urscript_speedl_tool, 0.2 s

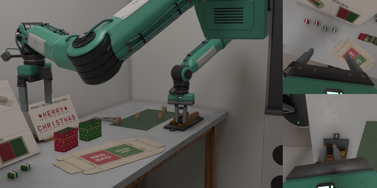R 171 442 1675, 0 100 0, -95 0 31, 21. L -321 252 1168, 0 100 0, 35 0 94, 110. Base. Camera 486, 0 19 98, 100 1 0

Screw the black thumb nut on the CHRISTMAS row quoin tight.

speedl(in_tool([-0.002, 0.015, 0.000, 0.01, 0.00, 2.16]), a=5) # right
rq_move(216) # right
speedl(in_tool([0.000, 0.000, 0.000, 0.00, 0.00, 0.00]), a=5) # left
rq_move(0) # left
set_base([0.000, 0.000, 0.00])
